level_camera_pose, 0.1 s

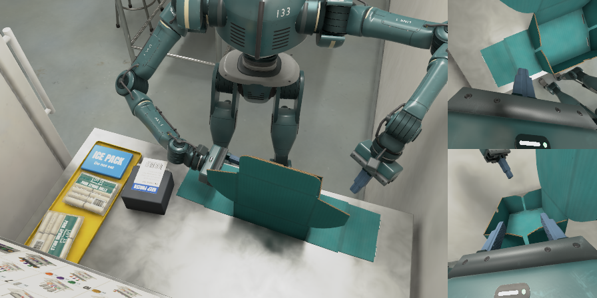R 49 908 574, 93 16 -35, -35 -1 -94, 73. L 337 852 505, -30 93 -21, -57 0 82, 0. Base. Camera 1005, -1 80 60, 100 1 0
R512727393593516465465499406073 L584713376470593479443500582000 B500500500

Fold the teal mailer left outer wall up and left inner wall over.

R512728394592517466465500406073 L592717370473593474430500572002
